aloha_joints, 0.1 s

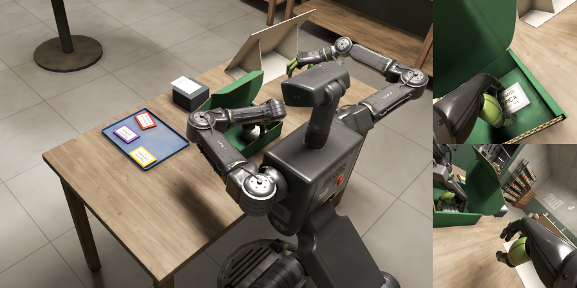R joints 52 111 -49 107 147 -50 -55, 377 -422 960, 27 20 -94, 72 61 33, 30, tips 15 24 125, 24 69 125, 6 70 125, -10 40 67, -21 39 60. L joints 91 -10 -94 103 54 -96 113, 360 -164 817, 0 -7 -100, -100 0 0, 38, tips 16 -10 124, 14 -82 125, 6 -45 62, -10 -43 56, -22 -41 51. Torso joints 270. Base. Camera -378 849 1921, 49 -53 -69, -70 -71 5
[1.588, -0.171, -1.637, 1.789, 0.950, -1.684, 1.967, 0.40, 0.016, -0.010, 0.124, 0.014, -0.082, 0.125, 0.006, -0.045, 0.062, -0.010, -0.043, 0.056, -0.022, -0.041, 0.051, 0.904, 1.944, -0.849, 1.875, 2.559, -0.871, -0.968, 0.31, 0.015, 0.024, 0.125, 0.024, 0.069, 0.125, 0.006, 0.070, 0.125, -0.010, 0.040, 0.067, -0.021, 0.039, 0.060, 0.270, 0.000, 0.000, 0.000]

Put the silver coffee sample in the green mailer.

[1.580, -0.172, -1.646, 1.789, 0.944, -1.681, 1.969, 0.24, 0.015, -0.026, 0.123, 0.016, -0.067, 0.123, 0.006, -0.045, 0.062, -0.010, -0.044, 0.056, -0.021, -0.041, 0.052, 0.904, 1.943, -0.852, 1.874, 2.559, -0.870, -0.971, 0.31, 0.015, 0.024, 0.125, 0.024, 0.069, 0.125, 0.006, 0.069, 0.125, -0.010, 0.040, 0.067, -0.021, 0.039, 0.060, 0.270, 0.000, 0.000, 0.000]
